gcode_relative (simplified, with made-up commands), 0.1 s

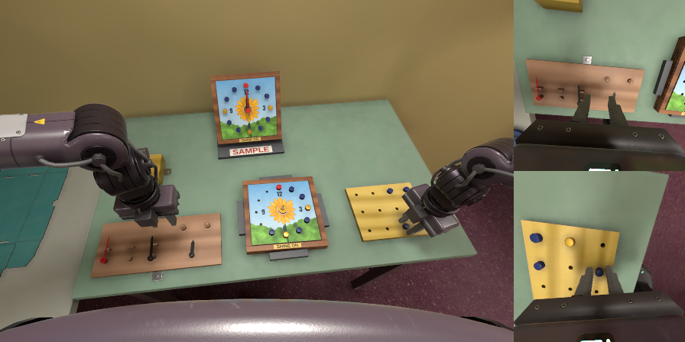R 375 -403 26, 0 0 -100, -95 -30 0, 24. L 353 215 111, 0 0 -100, 10 -99 0, 32. Base. Head 0 56. Camera 126 -1 659, 56 0 -83, 0 -100 0

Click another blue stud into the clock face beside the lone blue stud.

T1 G91 G1 X0.0 Y0.0 Z0.0 A0.0 B0.0 C0.0 S0.0
